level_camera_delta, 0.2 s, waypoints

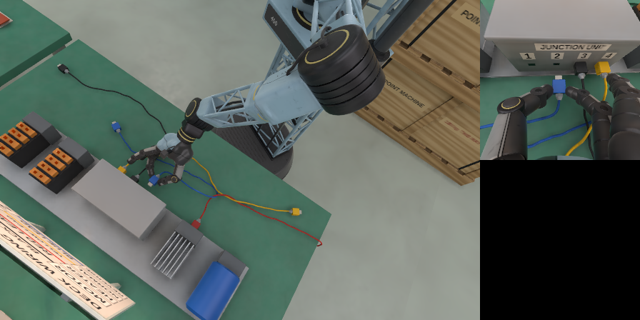R -101 912 320, -48 73 -50, -77 -6 64, 21, tips 0 -25 176, 30 94 177, 0 20 177, -30 93 177. Base. Camera 1825, 19 90 40, 98 -21 0

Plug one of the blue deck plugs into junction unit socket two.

R498501497500499500485t500509497i500500500m500487496r500501500
